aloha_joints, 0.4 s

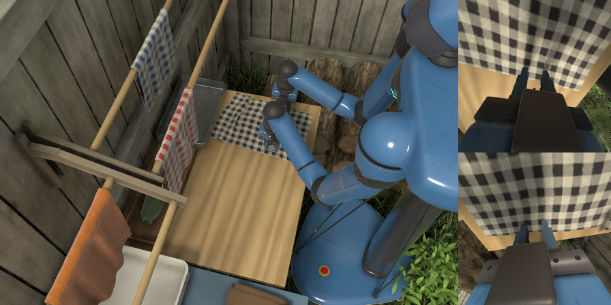R joints 4 4 106 0 -110 -101, 454 -240 25, 1 0 -100, 99 13 1, 29. L joints -37 14 94 0 -108 -45, 431 -47 26, 0 -1 -100, -99 -14 0, 29. Torso joints 667. Base. Camera 155 811 1423, 25 -47 -85, -91 -41 -5
[-0.640, 0.243, 1.640, 0.005, -1.877, -0.791, 0.31, 0.065, 0.073, 1.858, 0.000, -1.925, -1.771, 0.31, 0.667, 0.000, 0.000, 0.000]

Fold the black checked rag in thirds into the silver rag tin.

[-0.639, 0.241, 1.607, 0.005, -1.841, -0.793, 0.31, 0.065, 0.068, 1.839, 0.000, -1.900, -1.771, 0.31, 0.667, 0.000, 0.000, 0.000]
